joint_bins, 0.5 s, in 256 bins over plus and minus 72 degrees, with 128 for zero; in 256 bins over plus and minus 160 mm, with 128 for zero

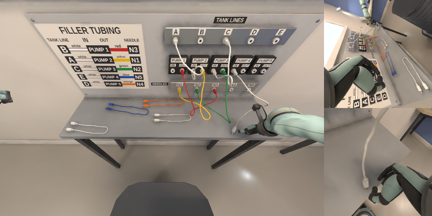R joints 31 101 -48 127 86 -66 152, 384 -380 892, 17 52 -83, 21 -85 -49, 11, tips 15 23 90, 14 57 92, 5 37 62. L joints 1 74 52 112 151 -119 -20, 345 442 1149, 45 12 -88, -25 97 0, 0, tips 15 -30 90, 16 -48 92, 6 -37 63. Torso joints 248. Base. Head 0 43. Camera 136 0 1370, 64 0 -76, 0 -100 0

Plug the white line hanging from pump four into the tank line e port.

130 121 128 126 125 122 133 36 128 128 128 128 128 128 128 128 128 128 128 128 128 128 128 128 0 128 128 128 128 128 128 128 128 128 128 128 128 128 128 128
